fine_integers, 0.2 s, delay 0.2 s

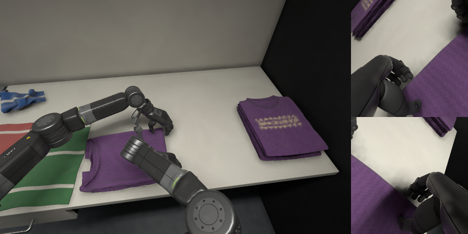R 532 -63 825, -6 6 -100, 71 -70 -9, 46, tips 15 17 124, 21 77 125, 4 77 125, -12 78 122, -28 79 109. L 676 61 825, -5 8 -100, -48 87 9, 46, tips 15 -17 124, 21 -78 126, 4 -78 125, -13 -78 121, -27 -79 109. Base. Camera 258 -277 1525, 57 34 -75, 51 -86 0
53161,-6342,82545,-28267,-11772,554,4564,1513,1655,12418,2097,7727,12536,407,7711,12528,-1208,7800,12190,-2787,7947,10920,67598,6101,82528,7825,-30136,-1331,4576,1508,-1687,12413,2092,-7754,12553,413,-7771,12495,-1296,-7762,12149,-2733,-7947,10938,0,0,0

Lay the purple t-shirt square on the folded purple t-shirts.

53128,-6364,82191,-28265,-11768,551,4564,1492,1657,12415,2095,7701,12607,404,7693,12529,-1205,7816,12193,-2780,7965,10919,67575,6042,82123,7830,-30136,-1327,4595,1520,-1664,12416,2089,-7764,12552,410,-7763,12497,-1294,-7778,12152,-2727,-7964,10937,-9,6,-2
